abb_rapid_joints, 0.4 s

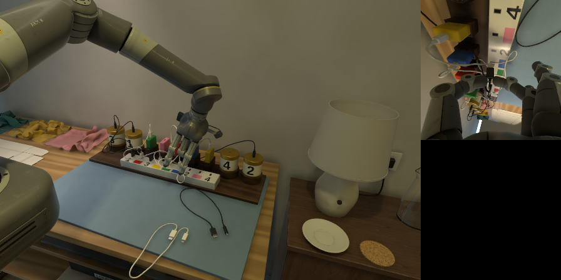R joints -21 70 -53 88 -70 -81 -42, 703 -46 151, 18 35 -92, -98 -2 -19, 9, tips 0 -19 159, 30 95 177, 0 14 161, -30 94 176. Torso joints 975. Base. Camera -74 -423 627, 84 30 -45, 35 -93 4
MoveAbsJ [-21.0,70.5,-53.2,87.6,-70.1,-81.0,-42.5], vmax, fine, tool0;
g_MoveTo 9.0;
Set_thumb [0.0,-18.6,158.6];
Set_index [30.3,94.6,176.6];
Set_middle [0.0,13.6,161.0];
Set_ring [-30.3,94.0,176.5];
Set_torso [975.5];
Set_base [0.0,0.0,0.0];

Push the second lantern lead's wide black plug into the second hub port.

MoveAbsJ [-20.0,74.4,-51.5,85.7,-67.8,-78.8,-44.6], vmax, fine, tool0;
g_MoveTo 0.0;
Set_thumb [0.0,-12.7,155.6];
Set_index [30.3,94.5,176.7];
Set_middle [0.0,4.6,156.0];
Set_ring [-30.3,94.9,176.5];
Set_base [0.1,0.0,0.0];
